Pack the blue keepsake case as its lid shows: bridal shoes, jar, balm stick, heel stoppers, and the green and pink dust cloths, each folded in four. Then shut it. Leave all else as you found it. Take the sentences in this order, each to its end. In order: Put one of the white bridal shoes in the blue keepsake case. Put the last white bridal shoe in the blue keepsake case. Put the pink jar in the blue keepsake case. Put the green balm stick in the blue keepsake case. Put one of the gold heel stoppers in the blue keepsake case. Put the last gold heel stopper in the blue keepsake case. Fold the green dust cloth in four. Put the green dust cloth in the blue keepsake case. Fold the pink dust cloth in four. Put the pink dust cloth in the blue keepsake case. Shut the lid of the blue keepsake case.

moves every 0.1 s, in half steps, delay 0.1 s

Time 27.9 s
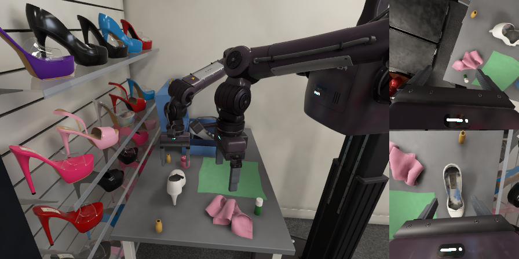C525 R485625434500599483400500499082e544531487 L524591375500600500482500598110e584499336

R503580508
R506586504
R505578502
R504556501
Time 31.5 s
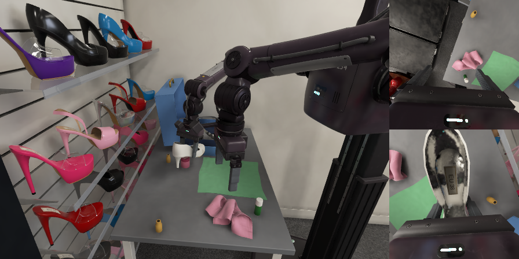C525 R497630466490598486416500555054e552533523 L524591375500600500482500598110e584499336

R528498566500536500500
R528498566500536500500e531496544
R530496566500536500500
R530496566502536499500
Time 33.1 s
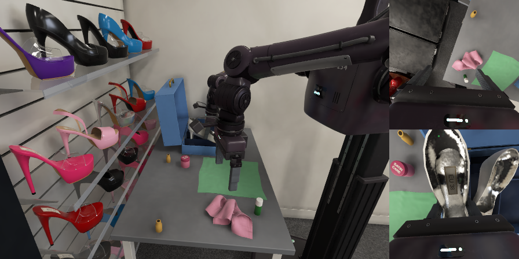C525 R519634522483599501507500600054e587533557 L524591375500600500482500598110e584500336

hold
hold
hold
hold
R503494497
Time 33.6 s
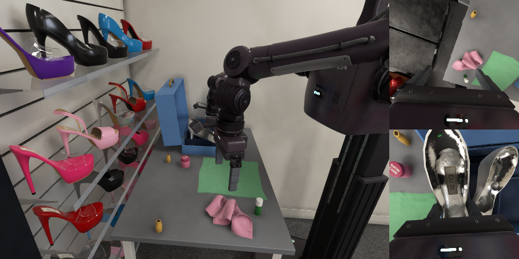C525 R519634523483599502508500600054e588533557 L524591375500600500482500598110e584500336

R502494495
hold
hold
hold
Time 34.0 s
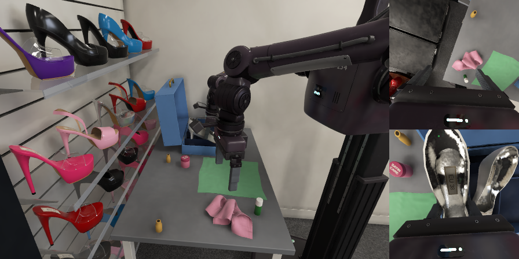C525 R519634522483599502508500600054e588533557 L524591375500600500482500598110e584500336

R502506499
R502518499
R502534499
R499542498e477506489
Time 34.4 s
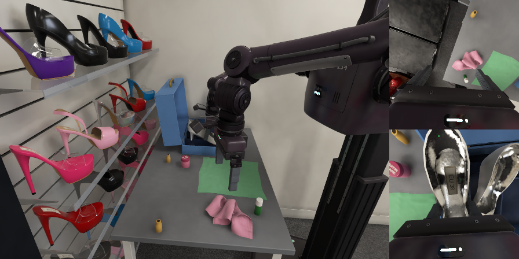C525 R519637522483599502508500600054e587534557 L524591375500600500482500598110e584500336

R500534500
R499522498499500503500
R502512499
R504506499
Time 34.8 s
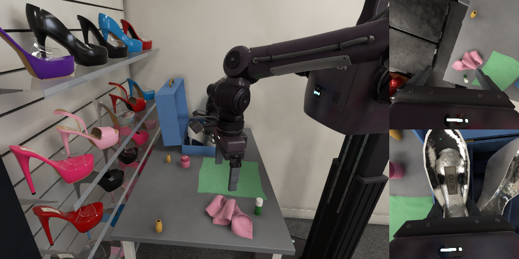C525 R518645522482598501508500600054e584535555 L524591375500600500482500598110e584499336

R504506499
R504512499
R502516499
R502516499
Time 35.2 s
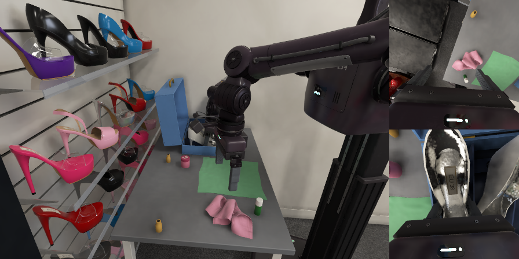C525 R518648522482598501508500600054e583536555 L524591375500600500482500598110e584499336

hold
hold
R504496499
hold
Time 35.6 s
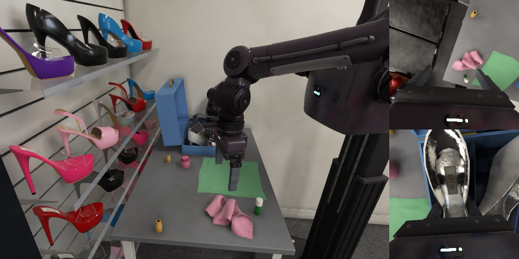C525 R518650522482598501508500600054e582537554 L524591375500600500482500598110e584500336

R501498497500500500513
R501498497
hold
hold
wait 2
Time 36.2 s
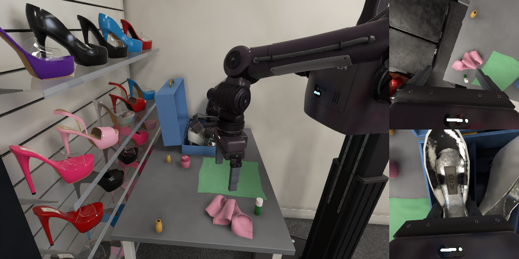C525 R518650522482598501508500600054e582537554 L524591375500600500482500598110e584500336

hold
hold
hold
hold
R502494499
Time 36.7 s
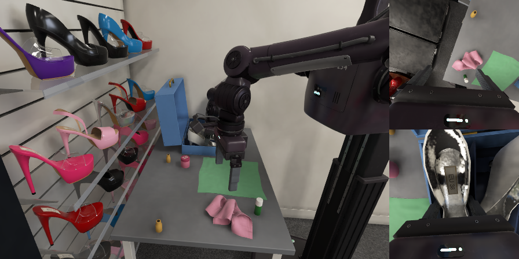C525 R518650522482598501508500600067e582537554 L524591375500600500482500598110e584500336

R502478499
R504458499
R505436496500498500500
R510422492500496500500 L504498499
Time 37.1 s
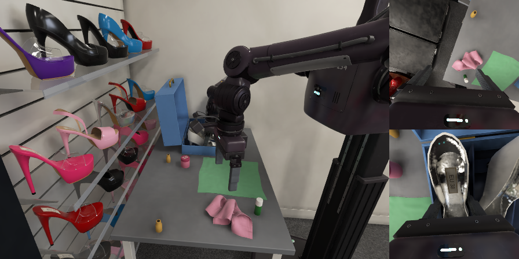C525 R518645522482598501508500600067e584535555 L524591375500600500482500598110e584500336

R528426471501486502500
R545442448501476502504
R535462437501468502500
R508476433501466504500
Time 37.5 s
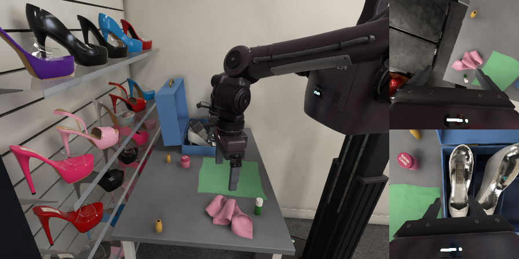C525 R524630516481598499497500600067e591532559 L524591375500600500482500598110e584500336

R481490430499464504500
R465496432499464503500e441498472
R459500434499464503500
R456498435498464505500
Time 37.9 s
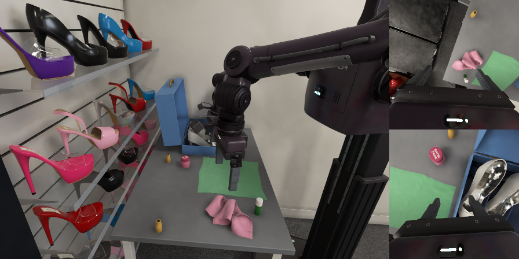C525 R521628502480598494471500596071e584532555 L524591375500600500482500598110e584500337

R451506439498466505500
R440510445499468504500
R426520452499472503500
R418526461499478503500e432512435
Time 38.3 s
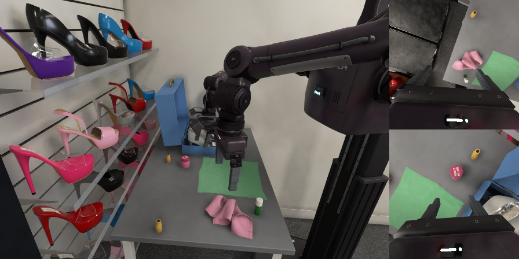C525 R509629489479597487447500585071e571533547 L524591375500600500482500598110e584499337

R430524472499484503500e446508443
R448514480499488503500
R477506489
R497500497
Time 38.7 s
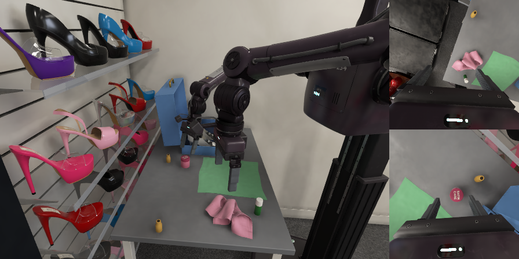C525 R493635482480597484436500577071e560535536 L523591375500600500482500598110e584500336

hold
hold
hold
hold
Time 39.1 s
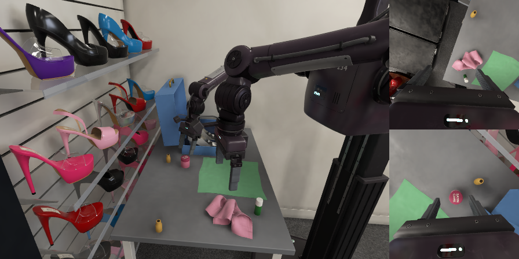C525 R493635482480597483435500576071e560536536 L524591375500600500482500598110e584500336

R502500499
hold
R502498499
hold
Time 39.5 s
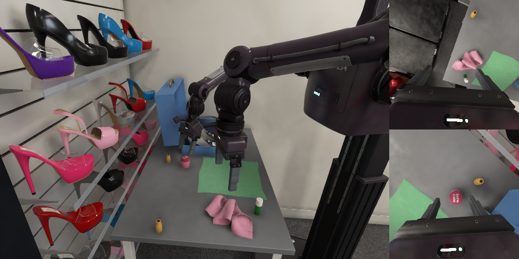C525 R493635482480597483435500576071e560536535 L524591375500600500482500598110e584500336

R502498499
hold
R503506501
R503522503
R504540505
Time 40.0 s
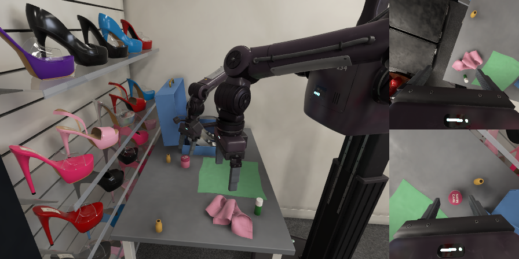C525 R492637482480597483436500576071e560536535 L524591375500600500482500598110e584500336

R502554506
R501552504
R503536501
R504518499
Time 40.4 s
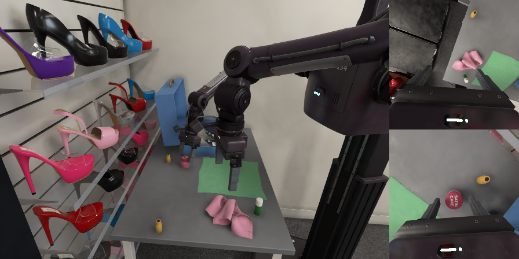C525 R492648483480597483435500576071e559541533 L524591375500600500482500598110e584500336

R504504499
hold
R502498499500498500460
R502498499500498500460
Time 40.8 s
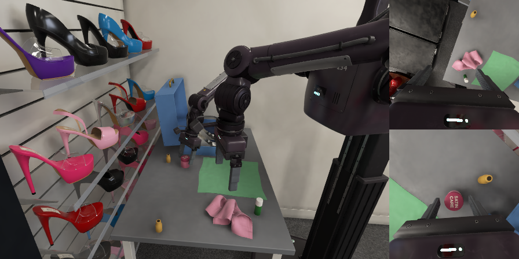C525 R493649483480597483435500576071e559542532 L524591375500600500482500598110e584500336

R502498499500500500460
hold
R502498499500500500460
R504498499500500500460
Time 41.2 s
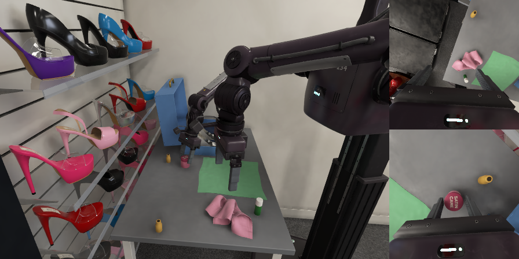C525 R492649483480597483435500576045e559542532 L524591375500600500482500598110e584500336

R504498499500500500490
R502498499500500500490
R502498499500500500490
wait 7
R504496499
hold
hold
hold
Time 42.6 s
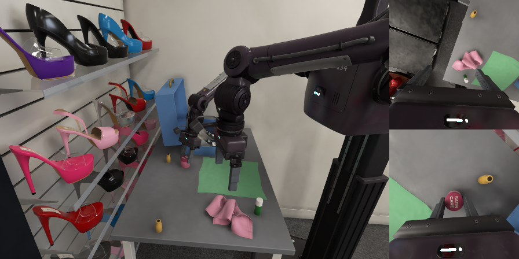C525 R493649483481597483435500576043e559542532 L524591375500600500482500598110e584500336

R502476499
R504452501
R512428504e506464517
R521410505
